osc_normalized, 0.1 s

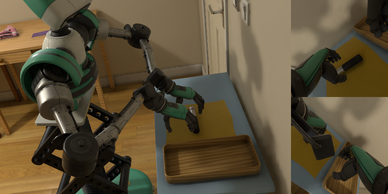R 433 -147 866, 1 2 -100, 98 18 1, 60, tips 15 10 124, 21 84 126, 4 85 125, -12 85 122, -28 87 109. L 483 7 814, 13 -1 -99, -99 0 -13, 59, tips 15 -10 124, 21 -84 126, 4 -84 125, -12 -85 122, -27 -86 110. Base. Camera 474 -1119 1673, -12 82 -55, 99 4 -16

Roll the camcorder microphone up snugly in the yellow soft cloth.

[-0.020, 0.042, -0.046, 0.000, -0.005, -0.002, -0.25, 0.000, 0.000, 0.000, 0.000, 0.000, 0.000, 0.000, 0.000, 0.000, 0.000, 0.000, 0.000, 0.000, 0.000, 0.000, -0.068, 0.083, -0.009, 0.003, 0.026, -0.027, -0.25, 0.000, 0.000, 0.000, 0.000, 0.000, 0.000, 0.000, 0.000, 0.000, 0.000, 0.000, 0.000, 0.000, 0.000, 0.000, 0.000, 0.000, 0.000]
